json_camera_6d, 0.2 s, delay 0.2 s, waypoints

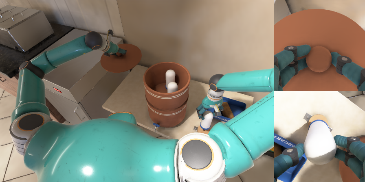R 361 121 832, 14 66 74, -99 15 6, 41, tips 0 -29 144, 12 29 146, -12 28 146. L -95 -211 899, 35 -1 93, 91 21 -35, 27, tips 0 23 145, 12 -21 145, -12 -21 146. Base. Camera 932, -14 -65 -75
{"right": {"position": [0.361, 0.121, 0.832], "rotation": [0.073, 0.739, -0.670, -0.987, 0.150, 0.059], "gripper": 0.041, "thumb": [0.000, -0.029, 0.144], "index": [0.012, 0.029, 0.146], "middle": [-0.012, 0.028, 0.146]}, "left": {"position": [-0.095, -0.211, 0.899], "rotation": [0.193, -0.978, -0.081, 0.915, 0.209, -0.346], "gripper": 0.027, "thumb": [0.000, 0.023, 0.145], "index": [0.012, -0.021, 0.145], "middle": [-0.012, -0.021, 0.146]}, "base": [0.000, 0.000, 0.000]}

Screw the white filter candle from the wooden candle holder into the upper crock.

{"right": {"position": [0.337, 0.057, 0.758], "rotation": [0.385, 0.654, -0.651, -0.911, 0.381, -0.156], "gripper": 0.026, "thumb": [0.000, 0.002, 0.131], "index": [0.012, 0.002, 0.137], "middle": [-0.012, 0.003, 0.138]}, "left": {"position": [-0.095, -0.214, 0.894], "rotation": [0.192, -0.978, -0.084, 0.915, 0.210, -0.345], "gripper": 0.013, "thumb": [0.000, -0.008, 0.131], "index": [0.012, 0.005, 0.132], "middle": [-0.012, 0.000, 0.138]}, "base": [-0.001, 0.000, 0.000]}
